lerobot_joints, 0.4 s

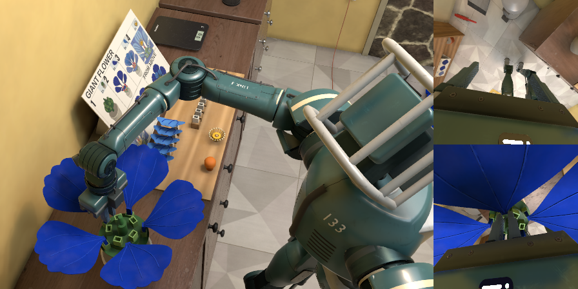R joints 95 34 -95 81 94 -87 89, 544 -183 228, 2 2 -100, -69 -73 -3, 11. L joints 104 56 -91 114 -78 97 -122, 407 235 298, 0 0 -100, 0 -100 0, 110. Torso joints 443. Base. Camera 467 447 1242, -17 -61 -78, -98 21 5
{"right_j1.pos": 95.4, "right_j2.pos": 34.4, "right_j3.pos": -95.4, "right_j4.pos": 80.5, "right_j5.pos": 94.4, "right_j6.pos": -86.9, "right_j7.pos": 89.3, "right_grip.pos": 10, "left_j1.pos": 104.2, "left_j2.pos": 56.4, "left_j3.pos": -90.6, "left_j4.pos": 113.6, "left_j5.pos": -78.3, "left_j6.pos": 97.1, "left_j7.pos": -122.1, "left_grip.pos": 100, "t1.pos": 443.2, "forward.pos": 0.0, "left.pos": 0.0, "turn_left.pos": 0.0}

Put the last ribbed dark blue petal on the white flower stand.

{"right_j1.pos": 94.4, "right_j2.pos": 34.4, "right_j3.pos": -95.6, "right_j4.pos": 80.6, "right_j5.pos": 93.7, "right_j6.pos": -85.9, "right_j7.pos": 89.4, "right_grip.pos": 8, "left_j1.pos": 104.2, "left_j2.pos": 56.4, "left_j3.pos": -90.6, "left_j4.pos": 113.6, "left_j5.pos": -78.3, "left_j6.pos": 97.1, "left_j7.pos": -122.1, "left_grip.pos": 100, "t1.pos": 443.2, "forward.pos": -0.1, "left.pos": 0.1, "turn_left.pos": 0.0}
